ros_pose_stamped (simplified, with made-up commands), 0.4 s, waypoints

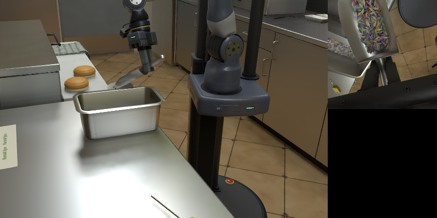R 238 -301 150, 31 20 -93, -84 52 -17, 16. Camera 1352 -358 517, -90 9 -42, 9 100 2
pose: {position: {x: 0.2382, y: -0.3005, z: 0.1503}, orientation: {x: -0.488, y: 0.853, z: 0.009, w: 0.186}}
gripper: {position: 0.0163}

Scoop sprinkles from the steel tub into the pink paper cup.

pose: {position: {x: 0.2460, y: -0.3262, z: 0.1653}, orientation: {x: -0.393, y: 0.872, z: 0.049, w: 0.287}}
gripper: {position: 0.0000}
